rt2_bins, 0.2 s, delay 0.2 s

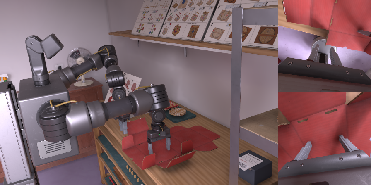R 541 -39 15, 0 0 -100, -100 -5 0, 92. L 402 103 111, 0 0 -100, 7 -100 0, 36. Base. Camera 38 -1128 720, 34 89 -30, 92 -38 -9

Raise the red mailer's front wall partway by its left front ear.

0 128 128 128 128 128 128 41 128 128 112 128 128 128 190 128 128 128
